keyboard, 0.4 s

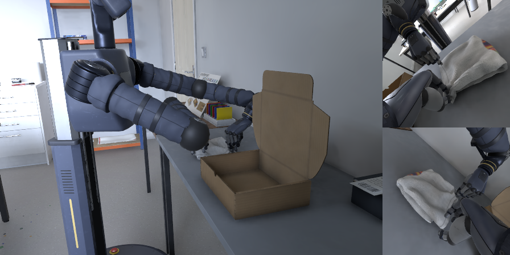R 15 398 1152, 0 100 0, 96 0 28, 19, tips 15 24 124, 15 71 125, 6 44 74, -10 40 66, -21 39 59. L 164 404 1177, 0 100 0, 96 0 27, 0, tips 16 -41 123, 17 -55 124, 7 -45 63, -11 -43 56, -22 -42 51. Base. Camera 433, -1 25 97, 100 4 0

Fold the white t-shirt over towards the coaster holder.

R> f8
